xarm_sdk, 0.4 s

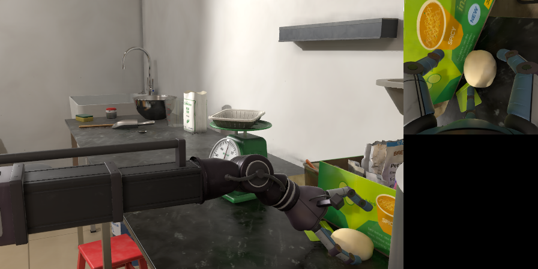R 618 -668 43, 45 -71 -54, -29 46 -84, 107, tips 0 -62 147, 53 31 147, -53 31 147. Camera -177 -671 397, 91 36 -21, 37 -93 0
arm.set_servo_cartesian([617.7, -668.0, 43.0, -122.8, 0.1, -148.0])
arm.set_gripper_position(641)
arm.move_thumb(0.0, -61.8, 147.0)
arm.move_index(53.2, 30.7, 146.9)
arm.move_middle(-53.2, 30.8, 147.0)

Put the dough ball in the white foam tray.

arm.set_servo_cartesian([620.0, -671.1, 41.7, -123.4, 0.2, -147.9])
arm.set_gripper_position(572)
arm.move_thumb(0.0, -50.9, 147.0)
arm.move_index(46.7, 27.2, 146.9)
arm.move_middle(-46.8, 27.3, 147.0)
